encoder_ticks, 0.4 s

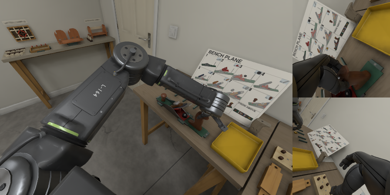R joints 133 116 -120 129 76 -47 7, 431 -399 1041, 41 9 -91, 89 19 42, 52, tips 11 7 104, 18 72 105, 3 72 105, -8 31 50, -17 32 45. L joints 105 8 -116 92 62 -63 66, 558 -33 942, 11 31 -95, -90 43 3, 18, tips 13 -22 105, 21 -52 105, 5 -53 105, -9 -36 47, -18 -35 43. Torso joints 699. Base. Camera 126 37 1376, 66 35 -67, 47 -88 0
3561,3363,682,3518,2915,1518,2126,52,11,7,104,18,72,105,3,72,105,-8,31,50,-17,32,45,3246,2134,724,3099,2749,1326,2796,18,13,-22,105,21,-52,105,5,-53,105,-9,-36,47,-18,-35,43,699,0,0,2048

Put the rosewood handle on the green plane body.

3561,3362,681,3516,2915,1518,2126,52,11,7,104,18,72,105,3,72,105,-8,31,50,-16,31,46,3238,2131,721,3095,2742,1329,2799,3,16,-44,98,18,-40,101,5,-46,102,-9,-35,47,-18,-35,43,699,0,0,2048
